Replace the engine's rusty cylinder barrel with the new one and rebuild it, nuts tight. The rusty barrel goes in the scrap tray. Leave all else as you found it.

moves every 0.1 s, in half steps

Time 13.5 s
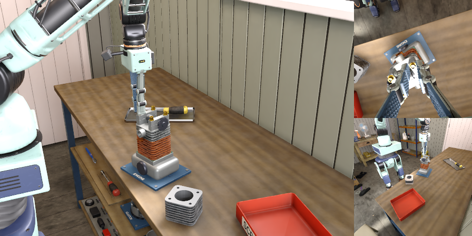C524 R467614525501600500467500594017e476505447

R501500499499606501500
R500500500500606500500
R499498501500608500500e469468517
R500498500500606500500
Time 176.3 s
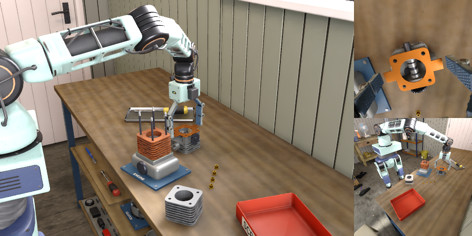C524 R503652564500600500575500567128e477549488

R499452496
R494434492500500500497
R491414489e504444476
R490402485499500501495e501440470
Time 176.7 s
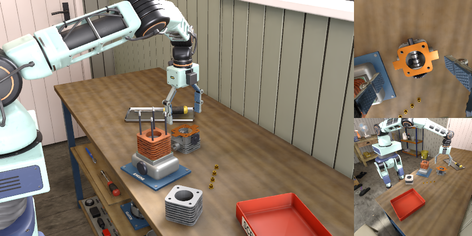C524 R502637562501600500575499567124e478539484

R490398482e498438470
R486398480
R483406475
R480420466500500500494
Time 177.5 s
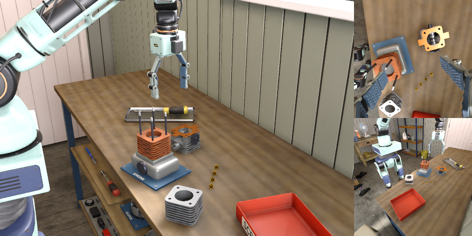C524 R489609543501600500575499567110e475511463

R444502415
R446504420499500501497
R457508436
R468512450
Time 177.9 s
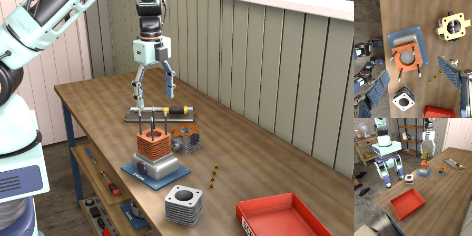C524 R479610527501600500575499567104e471500450

R481512471
R491510489
R497508497
hold
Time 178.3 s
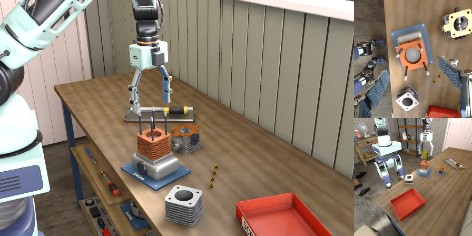C524 R477612524501600500575500567104e470499448

R500500500
hold
R500502500
R500508500
R500520500500500500496
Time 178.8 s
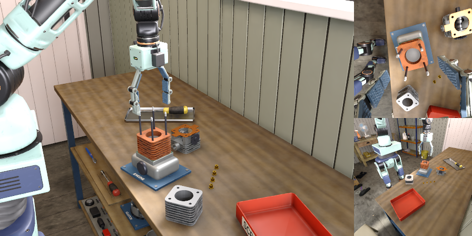C524 R477613524501600500575500567104e471499448

R500540500
R500556500e523530514
R500566500
R500570500
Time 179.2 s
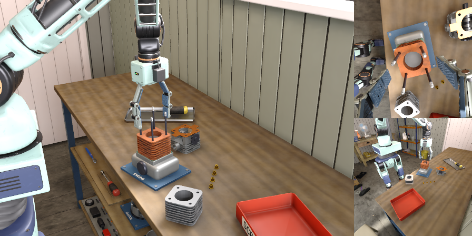C524 R477626524500600499575500567100e475505451

R500570500
R500566500
R500556500
R500542500
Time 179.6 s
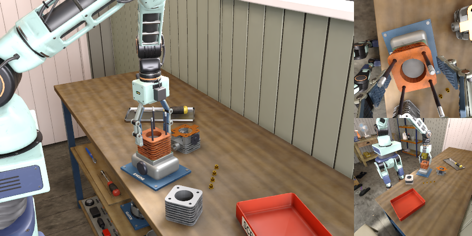C524 R477639524500600499575500567100e478512457

R500526500
R500514500
hold
hold
hold
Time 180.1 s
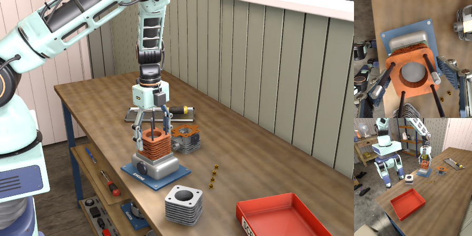C524 R477642524501600500575500567100e479514458

R500500500501500501466
hold
hold
hold
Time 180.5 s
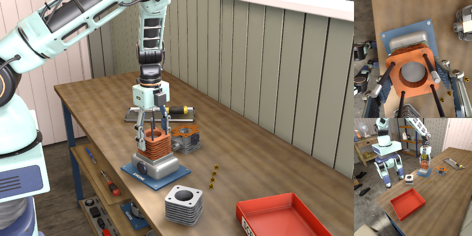C524 R477642524500600500575500567079e479514458

hold
hold
hold
hold
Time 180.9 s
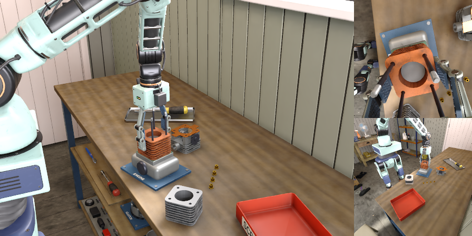C524 R477642524500600500575500567079e479514458

R500498500
R500494500
R500482500
R500468500e497490489
R500450500
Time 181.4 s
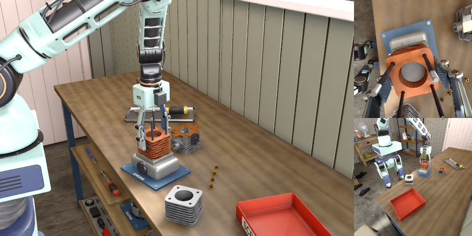C524 R477641524499600500575500567079e479514457

R500432500
R500424500
R500400500499500499500
R500396500
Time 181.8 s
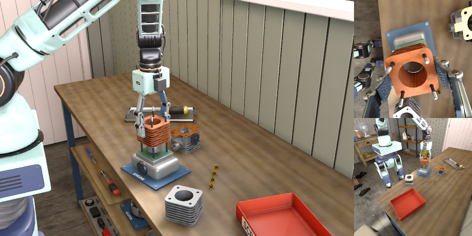C524 R477628524499600499575501567079e476508453

R500400500
R500406500e481472476
R500410500e483476475
R501422499e480474481
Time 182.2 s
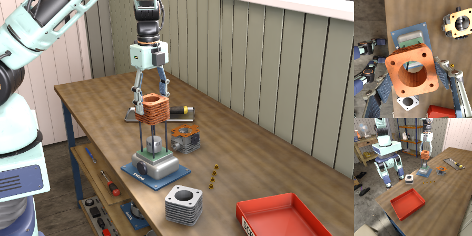C524 R477610524500600499575501567080e472501448

R501430499e479474485
R499458499e484482490
R499476499e489490495
R500486500e493494499
